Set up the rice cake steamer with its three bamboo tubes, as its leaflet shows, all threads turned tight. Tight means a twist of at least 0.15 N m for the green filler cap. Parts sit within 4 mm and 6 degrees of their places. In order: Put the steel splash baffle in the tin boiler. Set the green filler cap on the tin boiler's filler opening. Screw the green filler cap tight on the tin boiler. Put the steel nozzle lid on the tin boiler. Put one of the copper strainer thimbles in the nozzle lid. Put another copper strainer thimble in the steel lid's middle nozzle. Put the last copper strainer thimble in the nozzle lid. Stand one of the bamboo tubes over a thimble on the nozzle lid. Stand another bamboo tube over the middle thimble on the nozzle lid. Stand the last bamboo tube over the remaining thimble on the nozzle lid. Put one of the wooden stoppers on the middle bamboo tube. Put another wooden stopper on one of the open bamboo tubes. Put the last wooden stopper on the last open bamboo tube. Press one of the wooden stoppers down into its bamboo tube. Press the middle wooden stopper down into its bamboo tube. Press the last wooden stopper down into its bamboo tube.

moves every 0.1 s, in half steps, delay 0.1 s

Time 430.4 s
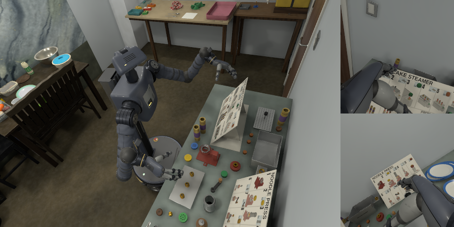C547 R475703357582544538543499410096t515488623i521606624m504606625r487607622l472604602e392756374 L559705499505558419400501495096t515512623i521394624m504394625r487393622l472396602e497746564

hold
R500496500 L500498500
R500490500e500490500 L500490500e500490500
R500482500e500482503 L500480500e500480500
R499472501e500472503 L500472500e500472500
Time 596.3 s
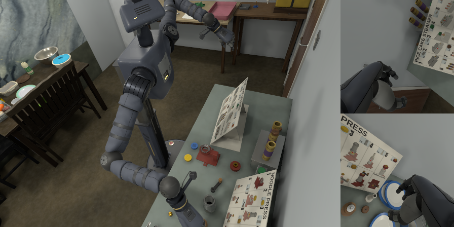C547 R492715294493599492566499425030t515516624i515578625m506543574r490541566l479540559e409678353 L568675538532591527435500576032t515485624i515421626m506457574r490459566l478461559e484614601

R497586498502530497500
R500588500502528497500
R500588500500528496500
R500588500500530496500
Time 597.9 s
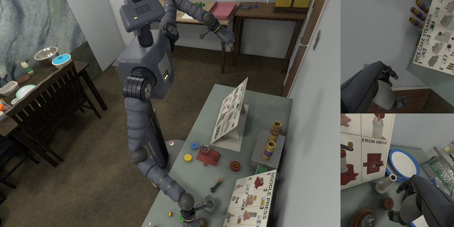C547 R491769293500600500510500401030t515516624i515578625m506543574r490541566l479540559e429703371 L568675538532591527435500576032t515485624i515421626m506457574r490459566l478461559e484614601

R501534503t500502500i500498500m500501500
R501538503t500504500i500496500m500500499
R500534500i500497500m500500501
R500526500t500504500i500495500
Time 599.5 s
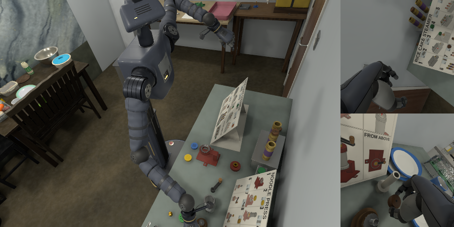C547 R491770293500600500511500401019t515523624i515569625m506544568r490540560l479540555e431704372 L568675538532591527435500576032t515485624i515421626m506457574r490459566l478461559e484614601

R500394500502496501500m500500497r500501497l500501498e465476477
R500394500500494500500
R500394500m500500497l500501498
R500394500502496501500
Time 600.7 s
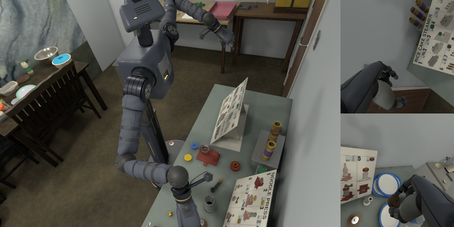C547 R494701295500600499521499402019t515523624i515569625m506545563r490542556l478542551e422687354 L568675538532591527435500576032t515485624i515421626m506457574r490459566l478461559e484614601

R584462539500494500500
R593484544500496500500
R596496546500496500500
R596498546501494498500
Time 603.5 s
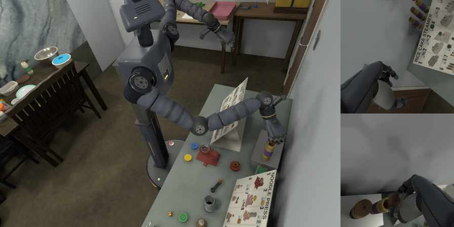C547 R596712384500600500543500410019t515523624i515569625m506545563r490542556l478542551e507681391 L568675538532591527435500576032t515485624i515421626m506457574r490459566l478461559e484614601

R501512503497500498500t499510498r500501499
R502524504495500497500
R501526503
R500520500
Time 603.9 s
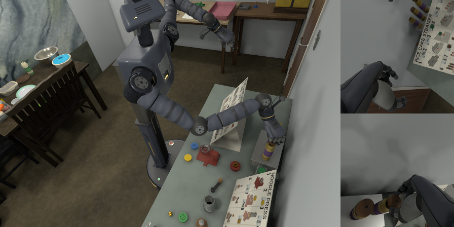C547 R596716384502600498543498410019t514523624i515569625m506545563r490543556l478542551e506682391 L568675538532591527435500576032t515485624i515421626m506457574r490459566l478461559e484614601

R498518499
R500516500
R500510500t502510498
hold
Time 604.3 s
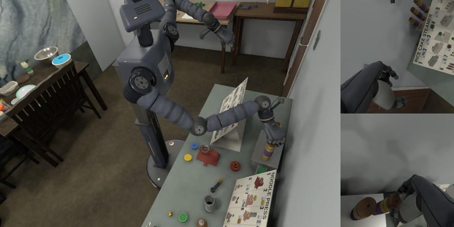C547 R596719384502600498543498410019t514523624i515569625m506545563r490543556l478542551e505683392 L568675538532591527435500576032t515485624i515421626m506457574r490459566l478461559e484614601

hold
hold
R498500499t501505499i501495499
R498498499t499500500i500500501
R501498498t500499500i500502500
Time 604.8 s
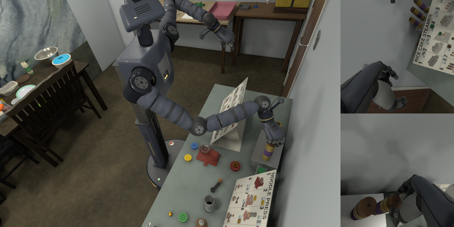C547 R596719384502600498543497410019t514523624i515569625m506545563r490543556l478542551e505683392 L568675538532591527435500576032t515485624i515421626m506457574r490459566l478461559e484614601

Rt500497500i500502500
R500498500t500496500i500503499
Rt500493500i500507500m500499503r500499502l500499501
Rm500500506r500498506l501498505
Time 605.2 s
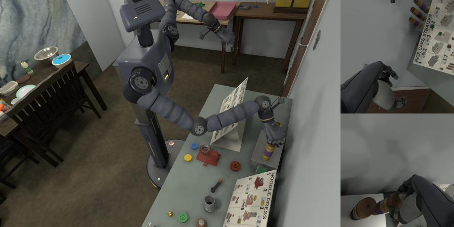C547 R596719384502600498543498410023t514520624i515572626m506545563r490543556l478542551e505683392 L568675538532591527435500576032t515485624i515421626m506457574r490459566l478461559e484614601

Rt501498500i500504500m500500506r500499504l500499503
Rm500500506r500499503l501498504
R497486498499498502500m500500505r500499505l501498503
R491462495499496502500m500499504
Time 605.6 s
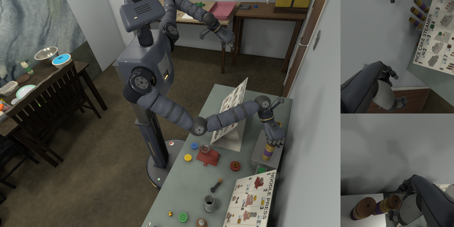C547 R596719384502600498543498410030t515516624i515577626m506544570r490541560l478540555e505683392 L568675538532591527435500576032t515485624i515421626m506457574r490459566l478461559e484614601

R473450479498488503500m500500503r500500504l500500502
R445456455496478507500
R425466439495470509500l500500501e438520416
R419472433495466509500l500500501
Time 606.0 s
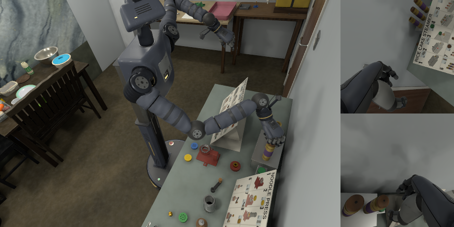C547 R590710379499600496551497414030t515516624i515578626m506544574r490540565l479539558e501685384 L568675538532591527435500576032t515485624i515421626m506457574r490459566l478461559e484614601

R421476437494468510500
R429480444495470509500
R434480447495470509500
R434480447493472508500
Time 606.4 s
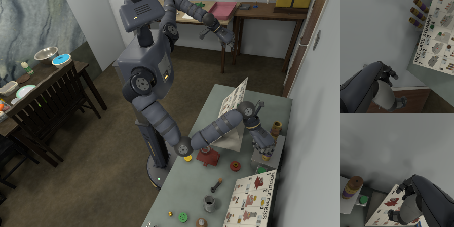C547 R573704365494599491571497429030t515516624i515578626m506544574r490540566l478539559e486687367 L568675537532591527435500576032t515485624i515421626m506457574r490459566l478461559e484614601

R440482452494476506500
R449486460496480507500
R467490473497486505500
R487496490
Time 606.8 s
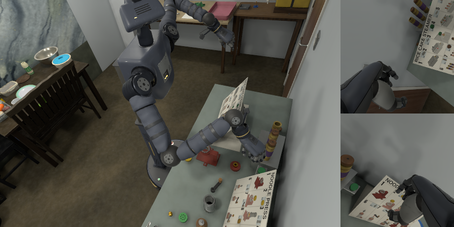C547 R559700355492598485583498444030t515516624i515578626m506544574r490540566l478539559e472686356 L568675538532591527435500576032t515485624i515421626m506457574r490459566l478461559e484614601

hold
hold
hold
B500500502
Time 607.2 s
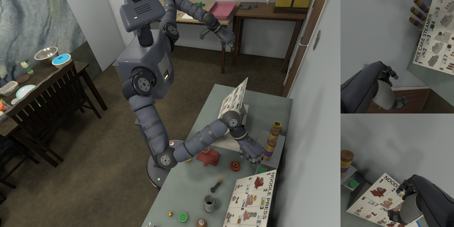C547 R558700354491598484585499447030t515516624i515578626m506544574r490540566l478539559e470685355 L568675538532591527435500576032t515485624i515421626m506457574r490459566l478461559e484614601

B500500509
B500500521
B500500532
R502498504 L500502504 B500500541
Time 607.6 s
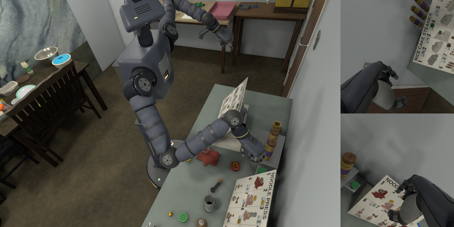C547 R561700356492598484586499449030t515516624i515578626m506544574r490540566l478539559e473685355 L566675541531591528432500574032t515485624i515421626m506457574r490459566l478461559e480614602

B500500550
R500500503 L498500503 B500500558
B500500564
B500500570
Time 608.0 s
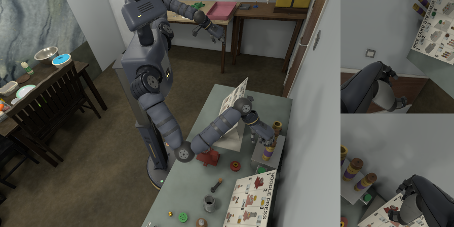C547 R577700376494598483593499462030t515516624i515578626m506544574r490540566l478539559e491685361 L554675559527591533422500563032t515485624i515421626m506457574r490459566l478461559e461614606

B500500574
R500498503 B500500577
L498500501 B500500578
B500500579
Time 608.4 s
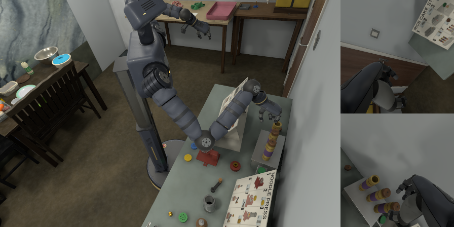C547 R595700408498598482599499484030t515516624i515578626m506544574r490540566l478539559e514685375 L532675581519591538410500544032t515485624i515421626m506457574r490459566l478461559e430614606

B500500577
B500500574
B500500569
B500500563
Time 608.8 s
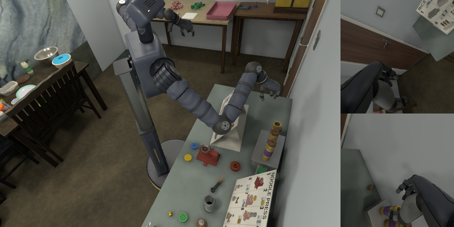C547 R605700442502598482600499504030t515516624i515578626m506544574r490540566l478539559e535685395 L507675598511591541403500524032t515485624i515421626m506457574r490459566l478461559e399614600

B500500556
R501500498 B500500548
L502498499 B500500539
R501500496 B500500529
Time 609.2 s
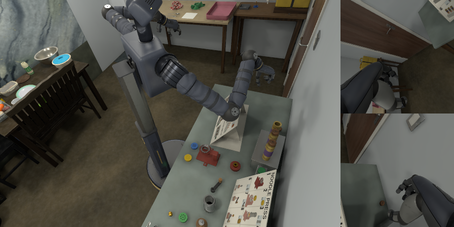C547 R608700475506598482597499525030t515516624i515578626m506544574r490540566l478539559e547685412 L480675608502591542400500504032t515485624i515421626m506457574r490459566l478461559e377614590

L502500498 B500500519
L502500498 B500500509
R499502496 L504500497
hold
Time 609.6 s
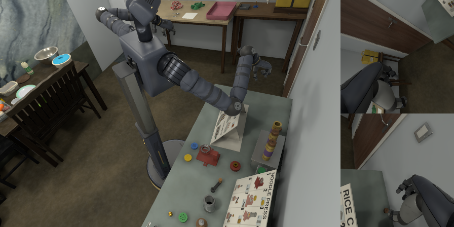C547 R607700485507598483595499531030t515516624i515578626m506544574r490540566l478539559e551685418 L471675610499591542400500498032t515485624i515421626m506457574r490459566l478461559e370614586

hold
hold
hold
Re495508507
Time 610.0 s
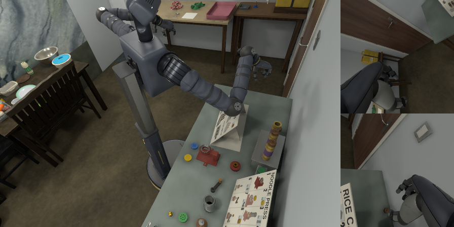C547 R607700485507598483595499531030t515516624i515578626m506544574r490540566l478539559e550685418 L472675610499591542400500498032t515485624i515421626m506457574r490459566l478461559e370614586

Re483526523
Re473538537
Re469540545
Re467540550
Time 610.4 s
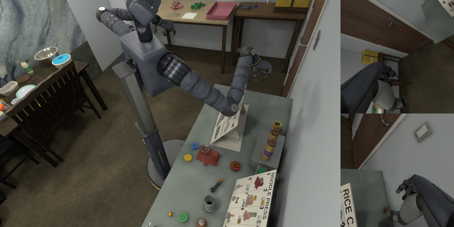C547 R607700485507598483595499531030t515516624i515578626m506544574r490540566l478539559e547690422 L472675610499591542400500498032t515485624i515421626m506457574r490459566l478461559e370614586

Re467536550
Re479522534
hold
hold
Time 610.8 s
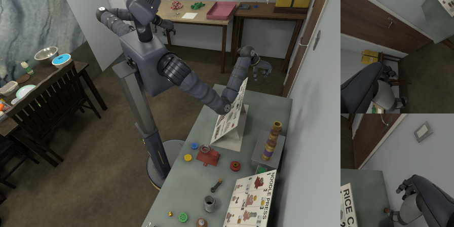C547 R607700485507598483595499531030t515516624i515578626m506544574r490540566l478539559e541697432 L472675610499591542400500498032t515485624i515421626m506457574r490459566l478461559e370614586

R510518488498496498500t500499500i500501500
R520540475498492498500
R527558463496488499500
R534570456496484499500
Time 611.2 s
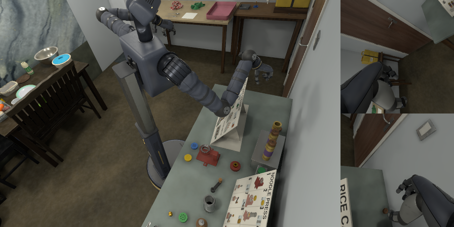C547 R610706481508598482594499535031t515515624i515578625m506544574r490540566l478539559e540698429 L472675610499591542400500498032t515485624i515421626m506457574r490459566l478461559e370614586

R537576452496482499500
R537578452495482497500
R535576454495484497500
R535576454495484497500
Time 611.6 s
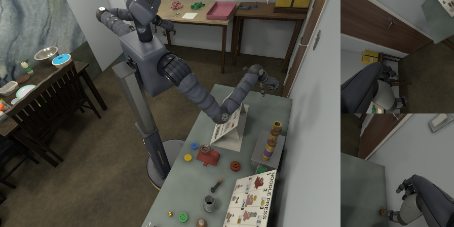C547 R618723471512597479588499547031t515515624i515578625m506544574r490540566l478539559e536699418 L472675610499591542400500498032t515485624i515421626m506457574r490459566l478461559e370614586

R537576454495484497500
R535578454495482497500
R535576454495482497500
R535576452497484496500
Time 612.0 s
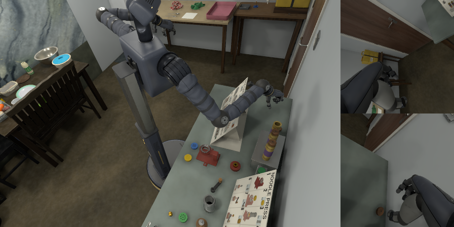C547 R627740461516596477581500558031t515515624i515578625m506544574r490540566l478539559e535698412 L472675610499591542400500498032t515485624i515421626m506457574r490459566l478461559e370614586

R537576452497484496500
R535576454495484497500
R532574459495484495500
R529570463497486496500
